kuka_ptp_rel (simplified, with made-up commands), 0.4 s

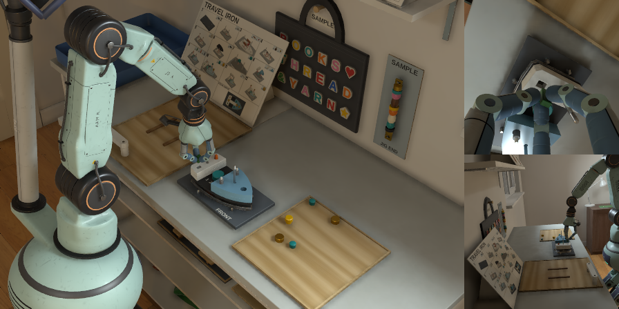R joints 0 -4 135 12 33 -9, 322 28 116, 12 11 -99, 99 -3 12, 9, tips 0 -10 145, 12 7 147, -11 6 147. Torso joints 245. Base. Camera -560 -1107 1261, 52 58 -62, 75 -66 0

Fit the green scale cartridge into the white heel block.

PTP_REL {A1 -1.60, A2 2.19, A3 -1.41, A4 -3.80, A5 0.85, A6 4.70}
